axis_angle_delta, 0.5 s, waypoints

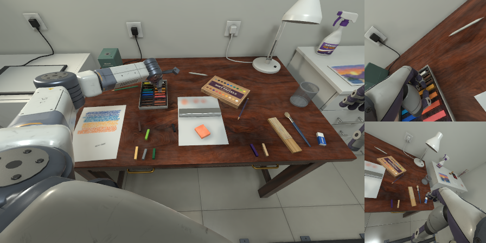R 449 -168 1080, 0 0 -100, 100 0 0, 96, tips 15 -12 123, 21 106 124, 4 106 125, -13 107 122, -28 104 102. L 657 464 762, 2 1 -100, -83 -56 -2, 0, tips 17 -35 107, 19 -55 108, 7 -44 67, -10 -41 60, -22 -41 54. Base. Camera 117 36 1325, 55 30 -78, 47 -88 0

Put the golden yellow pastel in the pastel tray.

left position: -0.1 0.1 -0.2; rotation: -0.16 0.72 0.68 0.2; thumb: 0.0 -0.3 -0.2; index: 0.1 0.2 -0.2; middle: 0.0 0.0 0.0; ring: 0.0 0.0 0.0; little: 0.0 0.0 0.0
base: 0.0 0.0 0.0
